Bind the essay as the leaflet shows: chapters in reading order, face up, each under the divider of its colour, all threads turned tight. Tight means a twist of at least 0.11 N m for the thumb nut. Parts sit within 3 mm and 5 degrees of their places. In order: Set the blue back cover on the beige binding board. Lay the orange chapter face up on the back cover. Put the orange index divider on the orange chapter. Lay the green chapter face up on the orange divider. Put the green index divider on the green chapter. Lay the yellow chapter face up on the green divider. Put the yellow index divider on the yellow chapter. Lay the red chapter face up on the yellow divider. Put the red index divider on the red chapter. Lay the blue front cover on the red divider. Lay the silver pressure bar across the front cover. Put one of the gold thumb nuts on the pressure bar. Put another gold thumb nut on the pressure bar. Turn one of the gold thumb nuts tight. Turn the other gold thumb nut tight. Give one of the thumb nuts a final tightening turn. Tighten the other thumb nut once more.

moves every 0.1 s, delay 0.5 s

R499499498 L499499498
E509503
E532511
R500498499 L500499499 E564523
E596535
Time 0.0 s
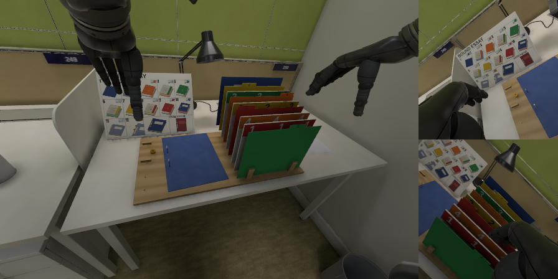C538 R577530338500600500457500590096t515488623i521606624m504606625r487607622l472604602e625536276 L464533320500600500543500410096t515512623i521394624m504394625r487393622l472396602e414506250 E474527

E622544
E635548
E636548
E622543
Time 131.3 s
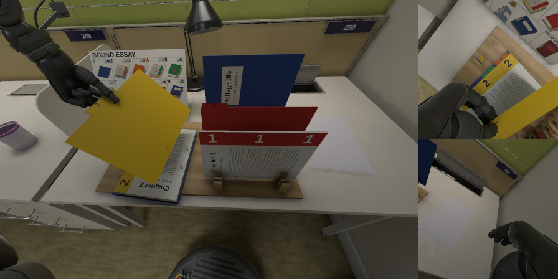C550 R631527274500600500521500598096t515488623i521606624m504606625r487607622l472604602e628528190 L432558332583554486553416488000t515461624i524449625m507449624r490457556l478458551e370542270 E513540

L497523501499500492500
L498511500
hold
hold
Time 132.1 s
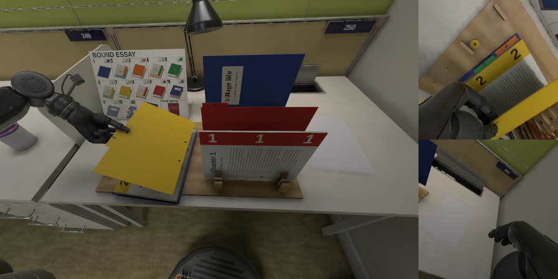C550 R631527274500600500521500598096t515488623i521606624m504606625r487607622l472604602e629528190 L429584331596523487523403497000t515461624i524449625m507449624r490457556l478458551e366549261 E513540

hold
hold
hold
L499504500500499499500
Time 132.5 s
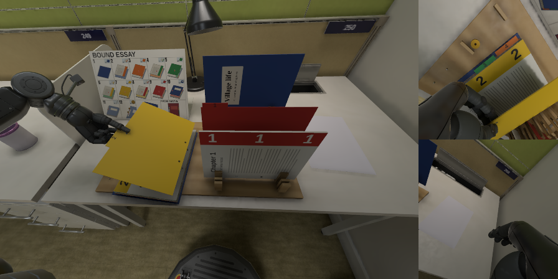C550 R631527274500600500521500598096t515488623i521606624m504606625r487607622l472604602e629528190 L429584331596524487523403497000t515461624i524449625m507449624r490457556l478458551e366549261 E513540

L498509499501499498500
L498513499501499497500
L498514499501498497500
L498513500
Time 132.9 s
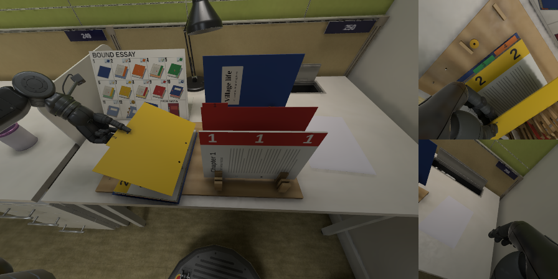C550 R631527274500600500521500598096t515488623i521606624m504606625r487607622l472604602e629528190 L430583332596524487523403497000t515461624i524449625m507449624r490457556l478458551e366549261 E513540

L498511500500499499500
L498507500500500501500
L499505500500500503500
L500502500500502503500
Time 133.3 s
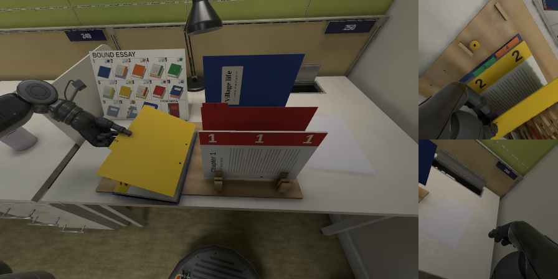C550 R631527274500600500521500598096t515488623i521606624m504606625r487607622l472604602e629528190 L429589331597520489520402496000t515461624i524449625m507449624r490457556l478458551e365550259 E513540

L500500500499503502500
L499499501499504501500
L499499501499504501500
hold
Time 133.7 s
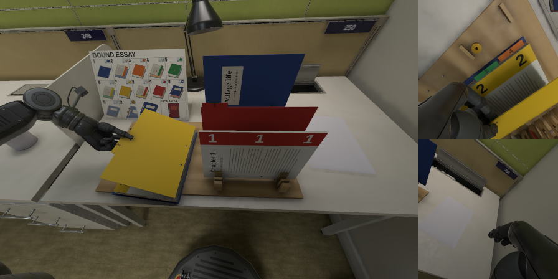C550 R631527274500600500521500598096t515488623i521606624m504606625r487607622l472604602e629528190 L428593332597522489522403496000t515461624i524449625m507449624r490457556l478458551e365550259 E513540

L498499500500500500500
L498498499501497500500
L498498499502495499500
L498498499502494499500
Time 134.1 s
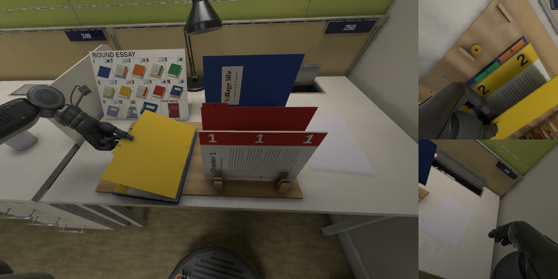C550 R631527274500600500521500598096t515488623i521606624m504606625r487607622l472604602e628528190 L428593332596524484524403496000t515461624i524449625m507449624r490457556l478458551e366550262 E513540

L498499499502495500500
L497500500502497502500
L496502501501499502500
L495505501499501502500
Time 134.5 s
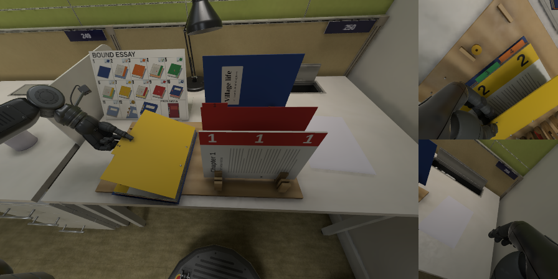C550 R631527274500600500521500598096t515488623i521606624m504606625r487607622l472604602e628528190 L428593331596524488523403495000t515461624i524449625m507449624r490457556l478458551e365550260 E513540

L495508501499503501500
L495510501
L495513501499501500500
L496515501
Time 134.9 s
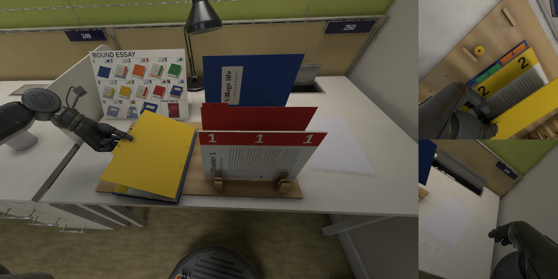C550 R631527274500600500521500598096t515488623i521606624m504606625r487607622l472604602e628528190 L427593332596526492525403494000t515461624i524449625m507449624r490457556l478458551e364550258 E513540

L498516500500500499500
L499510500
hold
hold
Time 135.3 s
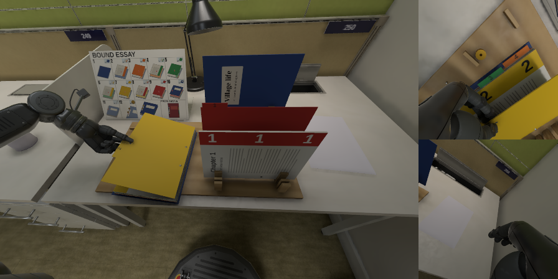C550 R631527274500600500521500598096t515488623i521606624m504606625r487607622l472604602e628528190 L426598332596526489526404495000t515460624i524449625m507449624r490457556l478458551e365551260 E513540

hold
L499502500501500504500
L499505500501500508500
L500507500501500510500
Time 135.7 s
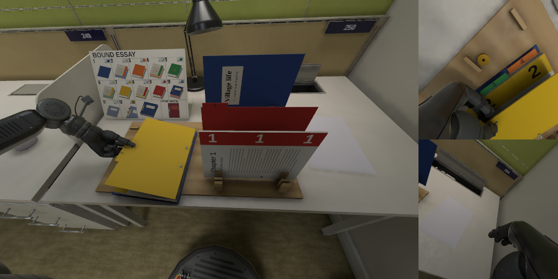C550 R631527274500600500521500598096t515488623i521606624m504606625r487607622l472604602e629528190 L425602332596526489525403495000t515460624i524449625m507449624r490457556l478458551e365551260 E513540

L500508500502500511500
L500507500502500511500
L500505500501500509500t501486495i499505498m499506497
L499502500t500495498i500502499m499502499
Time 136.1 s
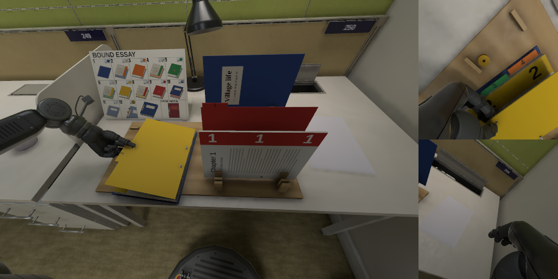C550 R631527274500600500521500598096t515488623i521606624m504606625r487607622l472604602e629528190 L425604332594531489531405494000t515460624i524449625m507449624r490457556l478458551e365551260 E513540

Lt500501500i499500500m500500499
L498498500t500502500i499499500m500499500
L497497500t500502500i500498500m500499500
L496497500t500502500i500498500m500498500
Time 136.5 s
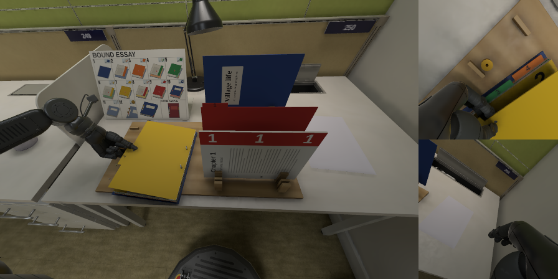C550 R631527274500600500521500598096t515488623i521606624m504606625r487607622l472604602e629528190 L425608332588546490545411492000t516460624i524448625m508448625r490457556l478458551e366551261 E513540

L495498501t500504500i500494500m500494500r500501501l500501501
L492499501t500503500r500501502l500500503
L490500501m499496500r500502506l500501504
L488500501r500501504l501503504
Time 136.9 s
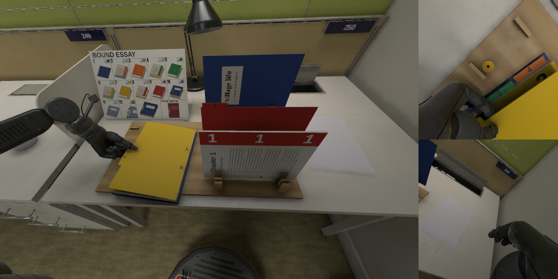C550 R631527274500600500521500598096t515488623i521606624m504606625r487607622l472604602e629528190 L424607332588546490545411492002t515463624i524446626m507446625r490457556l478458551e366551261 E513540

L487499502r500503504l501502504
L485498502r500502503l501501504
L485498502r500501503
L491499501
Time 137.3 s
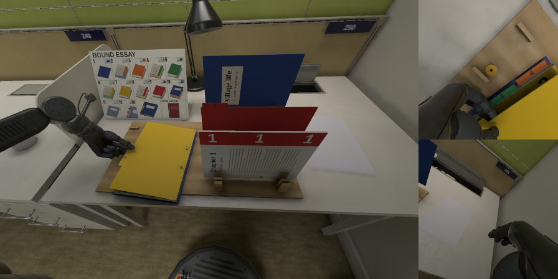C550 R631527274500600500521500598096t515488623i521606624m504606625r487607622l472604602e629528190 L421607332588546490545411492010t515466624i523441626m507440625r490458558l478459554e365551260 E513540

Lr500499502
hold
hold
L498486501501500501500t500501501i500498500m500499501r500500501
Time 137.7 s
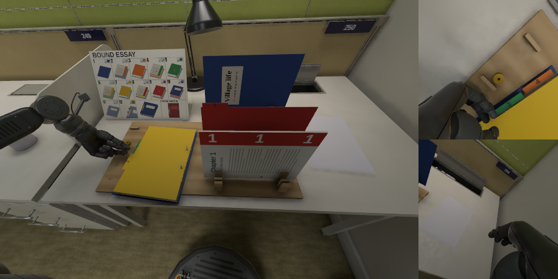C550 R631527274500600500521500598096t515488623i521606624m504606625r487607622l472604602e629528190 L414607333588546490545411492011t515466624i523441626m507440625r490461564l479461559e365551260 E513540

L498473501501501502500t500503501i500497500m500498501
L502465499504503505500m500498500
L510463497507506509500
L520465496510509514500
L529469495513512518500
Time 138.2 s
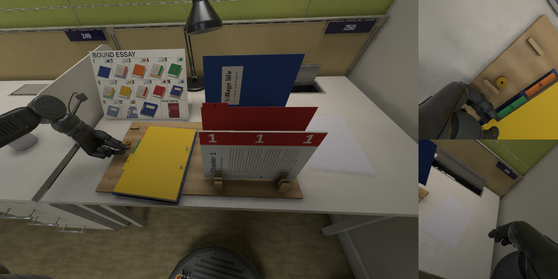C550 R631527274500600500521500598096t515488623i521606624m504606625r487607622l472604602e629528190 L414606333588546490545411492011t515466624i523440626m507440625r490460565l479461559e365551259 E513540

L534471495515514521500
L536472494515515522500
L536473493515515521500
L536474492515515521500
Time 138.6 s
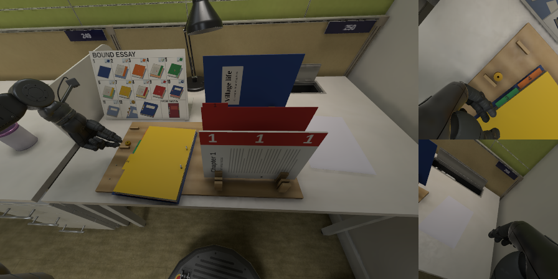C550 R631527274500600500521500598096t515488623i521606624m504606625r487607622l472604602e629528190 L416592333582556489554417482016t515469625i523438626m507438625r490460566l479461559e365549259 E513540

L536474492516514521500e520482535
L536474492516514521500e524477536
L536474492515515521500e529475538
L536475492515515521500e533468534
